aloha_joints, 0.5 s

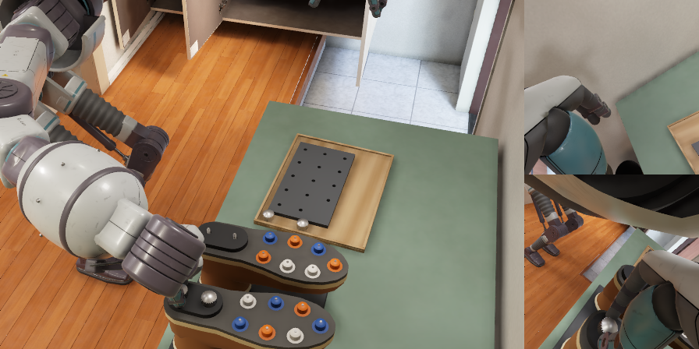R joints 162 68 -131 48 137 -111 -116, 626 -755 196, 0 -1 -100, -14 99 -1, 8, tips 21 37 153, 24 76 155, 9 55 79. L joints 142 27 -76 100 72 -97 70, 761 -24 345, 0 0 -100, -100 0 0, 119, tips 22 14 152, 30 -130 154, 6 -130 154. Torso joints 270. Base. Camera 922 -1331 1052, -19 70 -69, 97 26 0
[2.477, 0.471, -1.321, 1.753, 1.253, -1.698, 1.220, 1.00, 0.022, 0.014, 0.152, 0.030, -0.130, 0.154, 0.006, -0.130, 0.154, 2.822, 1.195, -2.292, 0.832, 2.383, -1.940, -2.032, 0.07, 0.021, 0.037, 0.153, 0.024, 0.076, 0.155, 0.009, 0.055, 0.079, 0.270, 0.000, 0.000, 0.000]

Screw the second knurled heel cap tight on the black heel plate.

[2.476, 0.472, -1.321, 1.754, 1.252, -1.697, 1.220, 1.00, 0.022, 0.014, 0.152, 0.030, -0.130, 0.154, 0.006, -0.130, 0.154, 2.711, 1.525, -1.828, 1.232, 2.056, -1.454, -0.992, 0.00, 0.023, 0.053, 0.148, 0.026, 0.062, 0.150, 0.009, 0.055, 0.079, 0.271, 0.000, 0.000, 0.000]
